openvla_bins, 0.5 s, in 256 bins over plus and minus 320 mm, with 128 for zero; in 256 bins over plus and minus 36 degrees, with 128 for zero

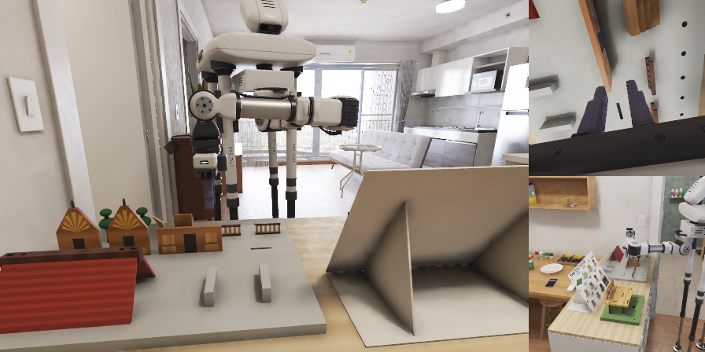R -131 62 632, 1 97 23, -10 -23 97, 26. Base. Camera 344, -1 -97 -23

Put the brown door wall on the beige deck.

128 128 128 128 128 128 59 132 112 128
